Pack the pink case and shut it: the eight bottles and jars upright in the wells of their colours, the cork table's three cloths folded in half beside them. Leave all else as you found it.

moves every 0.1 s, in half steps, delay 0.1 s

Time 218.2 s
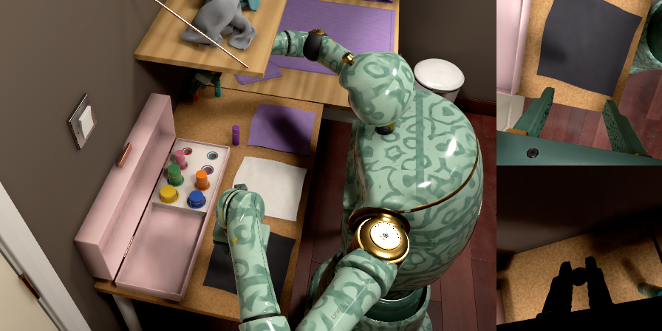C550 R457757547452586514528500596017e553719556 L499736385503599516598500479060e517702310

R512500423497496499500
R505500423499496498500
R499498423500496500500
R495498422500496500500
R491498423
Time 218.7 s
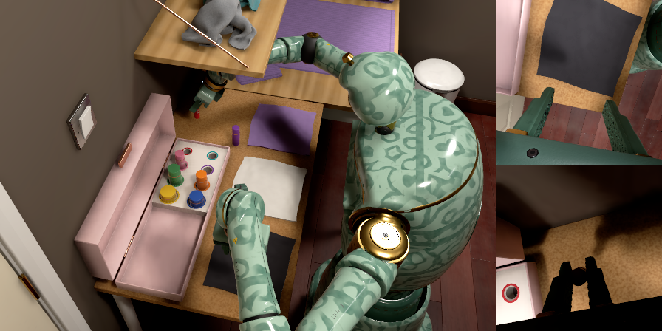C550 R459757526451586512525500597017e548719553 L499736385503599516598500479060e517702310

R486500423500498500500
R485500425498496501500
R488498426
R489498430500498500500
R490500440
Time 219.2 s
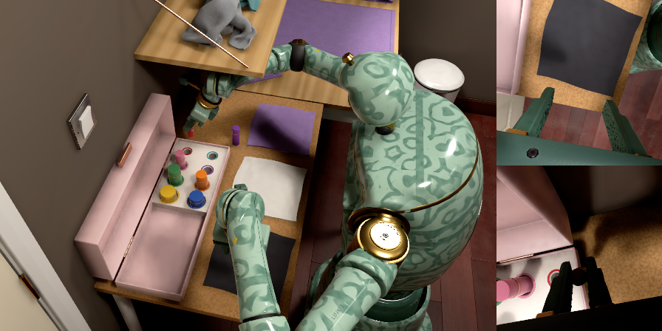C550 R455757504451587511522500598017e536720542 L499736385503599516598500479060e517702310

R492508454500498500500
R497518476
R500520492
R500512500
hold
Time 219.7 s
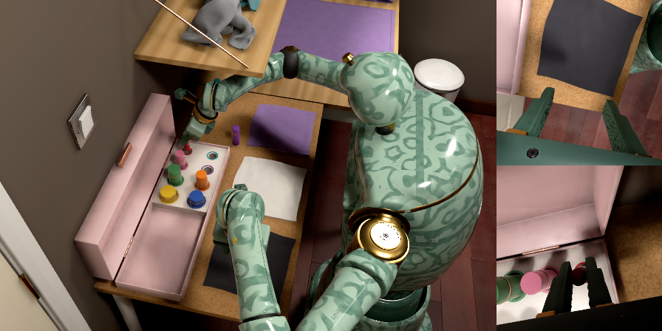C550 R453761496451587510521500598017e533722538 L499736385503599516598500479060e517702310

hold
R502498499
hold
hold
hold
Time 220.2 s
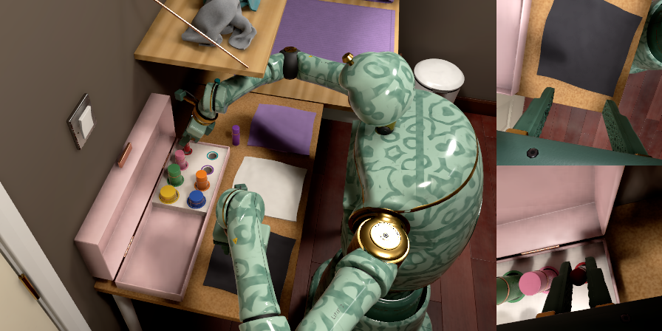C550 R453761496451587510521500598017e533722538 L499736385503599516598500479060e517702310

hold
hold
hold
hold
hold
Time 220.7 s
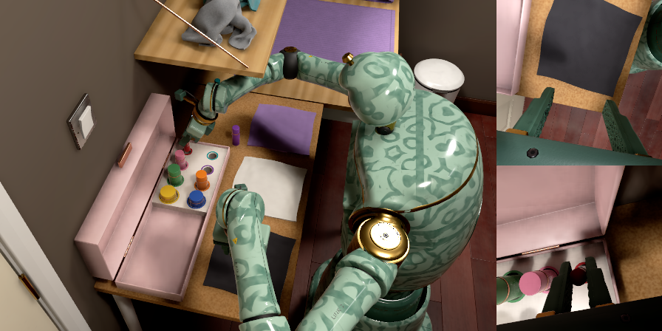C550 R453761496451587510521500598017e533722538 L499736385503599516598500479060e517702310

hold
hold
hold
hold
hold
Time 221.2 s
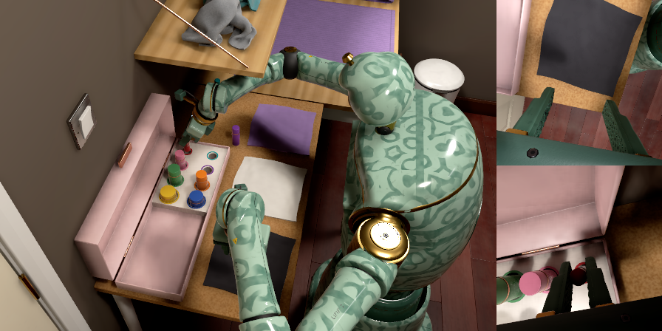C550 R453761496451587510521500598017e533722538 L499736385503599516598500479060e517702310

hold
R500500500
R501502502
R501506502
R500508500
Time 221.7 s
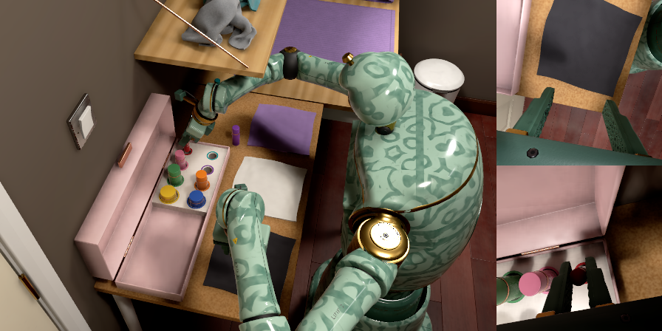C550 R453761496451587510521500598017e533722538 L499736385503599516598500479060e517702310

R500510500
R502512499e500498500
R502510499
R500508500
R500512500
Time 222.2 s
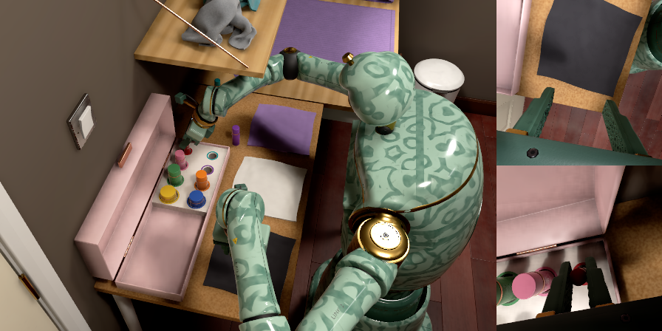C550 R453764496451587510521500598017e533722538 L499736385503599516598500479060e517702310

R502510499
R502510499
R502510499
R500510500
R500510500
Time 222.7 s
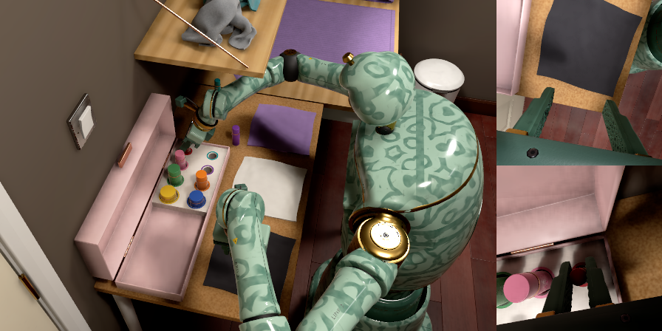C550 R453768496451587510521500598017e533724538 L499736385503599516598500479060e517702310

R502508499
R500500500
hold
hold
hold
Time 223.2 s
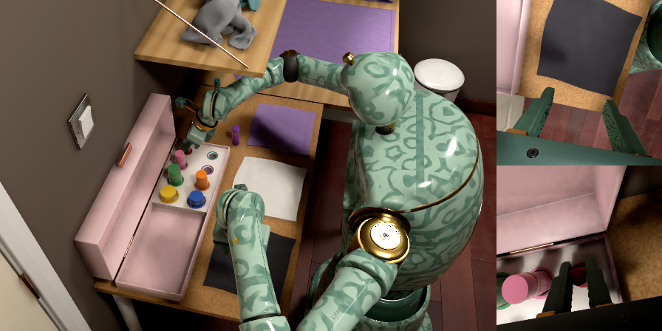C550 R453768496451587510521500598017e533724538 L499736385503599516598500479060e517702310

hold
hold
hold
hold
R502500499500500500512
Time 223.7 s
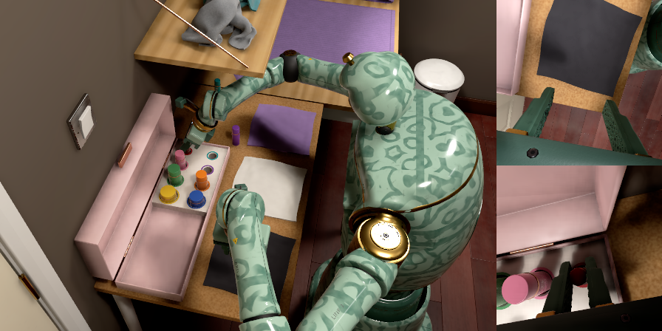C550 R453768496451587510521500598017e533724538 L499736385503599516598500479060e517702310

hold
hold
R504486501
R508466500
R515446500
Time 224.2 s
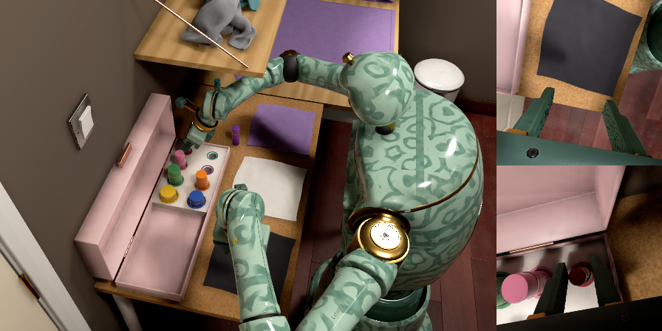C550 R453766496451587510521500598029e533723539 L499736385503599516598500479060e517702310

R521434502500500500506
R541444510
R563468522499500498505
R578488530
R584496535499502496505
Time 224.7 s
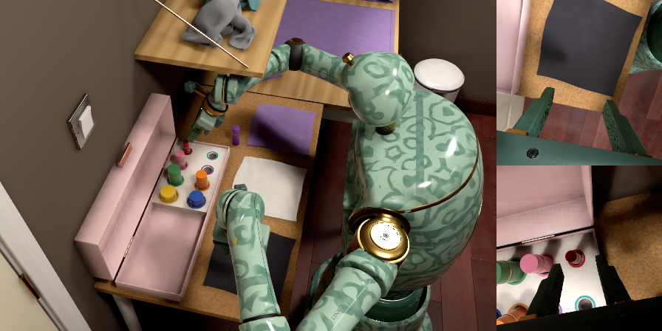C550 R464754499451587510521500598040e540717548 L499736385503599516598500479060e517702310

R582500535
R580502534501500496500
R575506531
R565510526499500496500
R551512522
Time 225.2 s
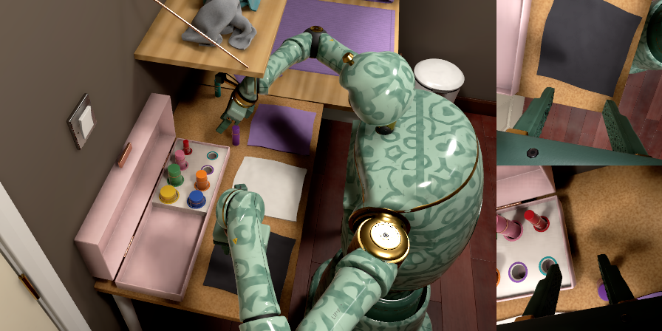C550 R485755507453587510521500598045e556715559 L499736385503599516598500479060e517702310

R539512517
R526508511
hold
hold
hold
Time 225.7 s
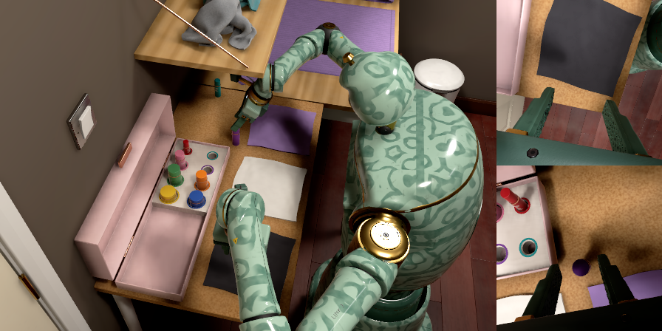C550 R492757510453588510521500598045e562716561 L499736385503599516598500479060e517702310

hold
hold
hold
hold
hold
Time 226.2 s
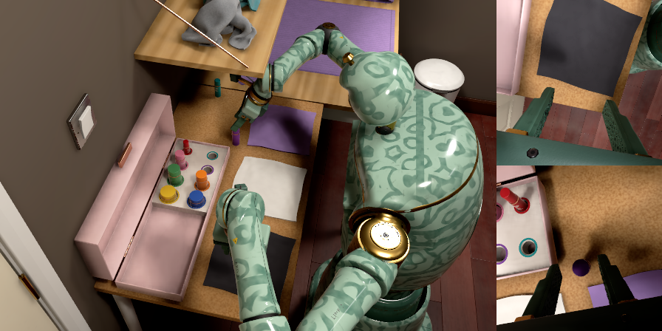C550 R492757510454588510521500598045e562716561 L499736385503599516598500479060e517702310

R500508500
R498520501500500500496
R498528501
R498532501500500500497
R496530501
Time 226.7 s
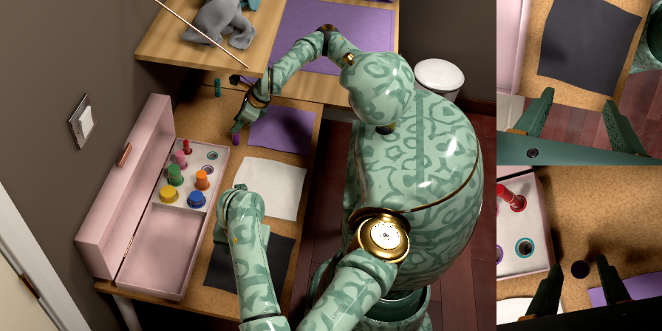C550 R492761510454588510521500598041e562717561 L499736385503599516598500479060e517702310

R496528499
R498522501
R500516500
R500508500
hold
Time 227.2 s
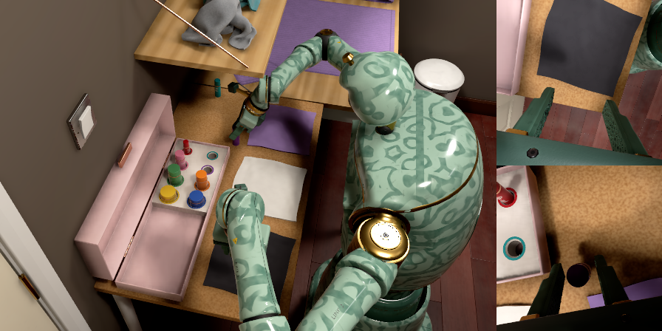C550 R491768511454588510521500598038e562721560 L499736385503599516598500479060e517702310

hold
R502500499502498499494
hold
R500498500500500500500
R500498500500500500494
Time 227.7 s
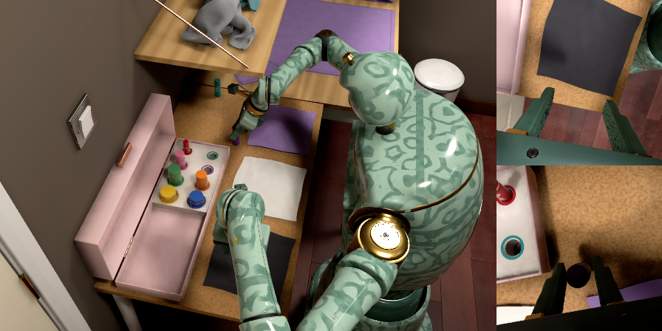C550 R491768511454588510521499598032e562721560 L499736385503599516598500479060e517702310

R500498500500500500500
R502500499500500500494
hold
R502500499500500500494
hold
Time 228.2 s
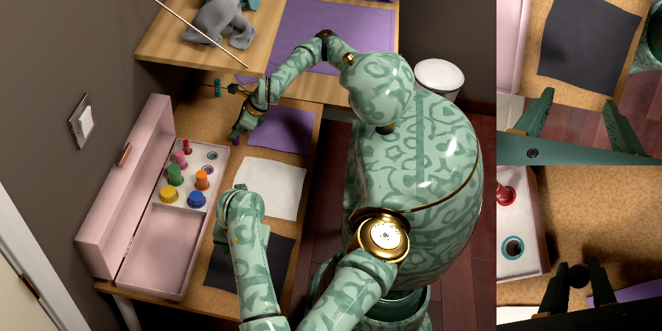C550 R491768510454588510521500598023e562721560 L499736385503599516598500479060e517702310

hold
hold
hold
R500482500
R500464500
